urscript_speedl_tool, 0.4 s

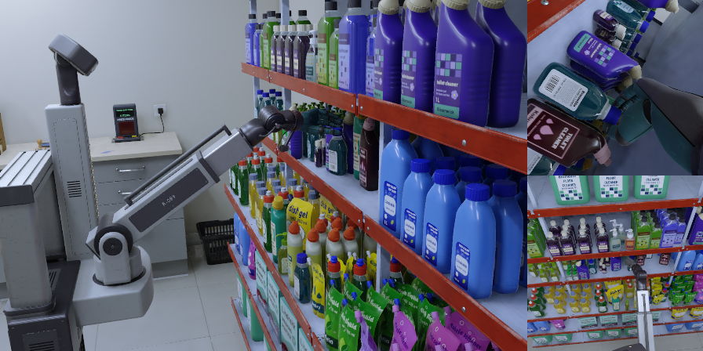R 224 330 1669, 96 22 -18, 18 0 98, 25, tips 16 27 122, 21 69 123, 4 66 124, -12 61 120, -27 63 108. Base. Camera 832, -1 27 96, 100 4 0

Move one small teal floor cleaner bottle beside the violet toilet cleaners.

speedl(in_tool([0.025, 0.191, -0.116, 0.33, 0.00, 0.07]), a=5)
rq_move(227)
set_thumb([-0.003, 0.000, 0.001])
set_index([0.002, 0.000, 0.001])
set_middle([0.000, 0.000, 0.000])
set_ring([0.000, 0.000, 0.000])
set_little([0.000, 0.000, 0.000])
set_base([0.000, 0.000, 0.000])
